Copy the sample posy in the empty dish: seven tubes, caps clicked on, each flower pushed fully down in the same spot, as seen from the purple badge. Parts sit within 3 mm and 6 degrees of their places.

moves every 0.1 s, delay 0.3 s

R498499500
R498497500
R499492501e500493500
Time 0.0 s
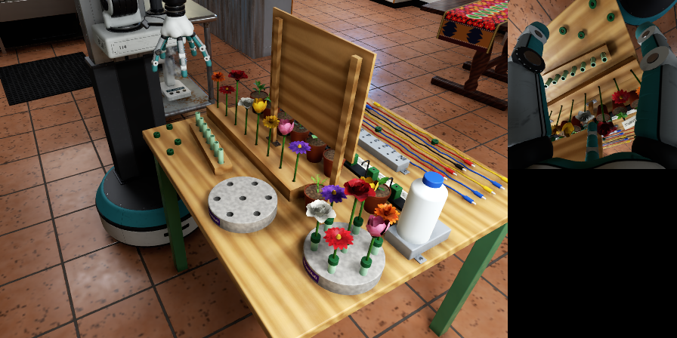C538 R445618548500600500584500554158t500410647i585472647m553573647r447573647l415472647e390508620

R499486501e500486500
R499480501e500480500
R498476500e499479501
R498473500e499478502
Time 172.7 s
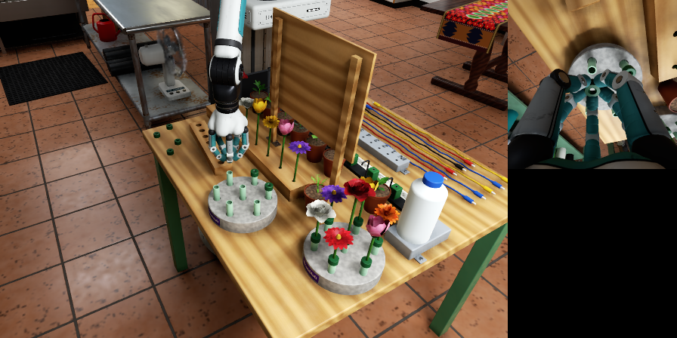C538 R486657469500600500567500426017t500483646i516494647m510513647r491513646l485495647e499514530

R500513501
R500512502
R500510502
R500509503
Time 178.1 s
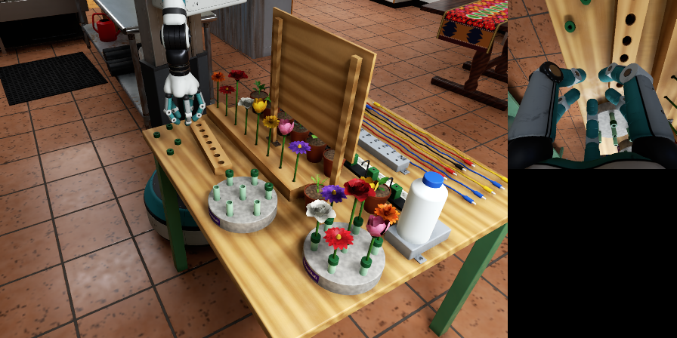C538 R448648513500600500585500447040t500472646i526491646m517523647r484522647l474492647e444503573

B468481516
B474485512
B482489509
B489493506
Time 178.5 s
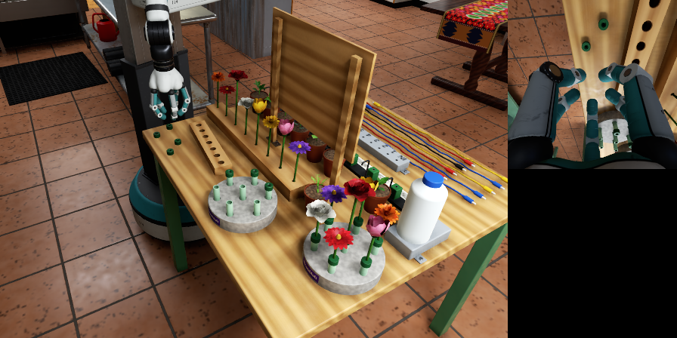C538 R435648521500600500588500453040t500472646i526491646m517523647r484522647l474492647e426503581

hold
B498497501
B498493503
B496487506
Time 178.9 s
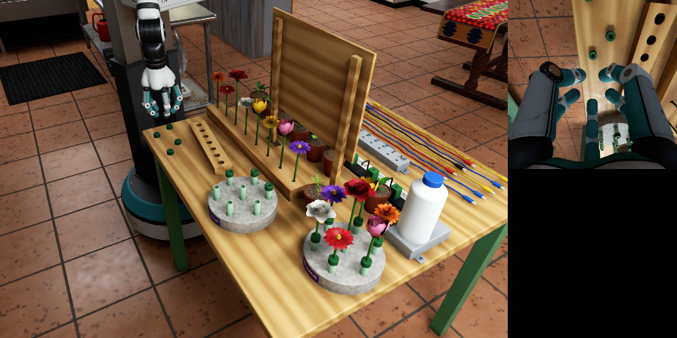C538 R431648523500600500589500455040t500472646i526491646m517523647r484522647l474492647e421503582

B495481509
B493475511
B492470513
B491466515
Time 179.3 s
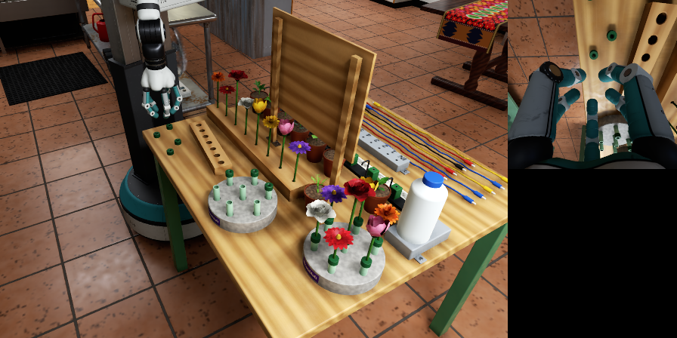C538 R430648521500600500590500456040t500472646i526491646m517523647r484522647l474492647e418503580

B490462518
B489457520
B487453521
B487450522
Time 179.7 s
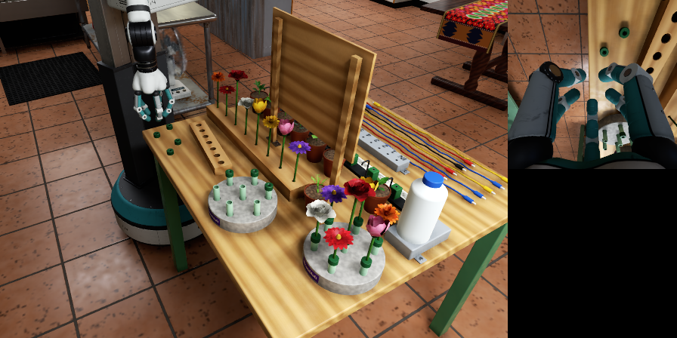C538 R424648515500600500592500460040t500472646i526491646m517523647r484522647l474492647e410503572

B486447524
B486445526
B485443526
B485441526
